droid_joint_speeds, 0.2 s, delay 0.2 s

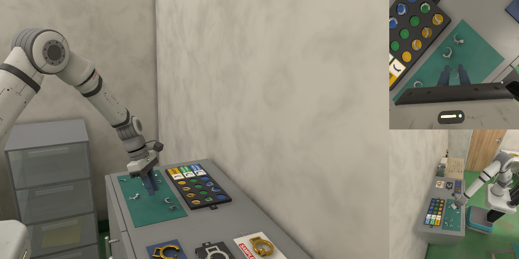R joints -46 40 101 -34 39 -75, 512 349 45, 31 -18 -93, -53 -85 -1, 21. Torso joints 565. Base. Camera 449 -590 599, 20 92 -34, 98 -20 2

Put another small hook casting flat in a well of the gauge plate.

[0.16, 0.40, -0.84, 0.27, 0.31, -0.59, 0.82, 0.000, 0.000, 0.000, 0.00]
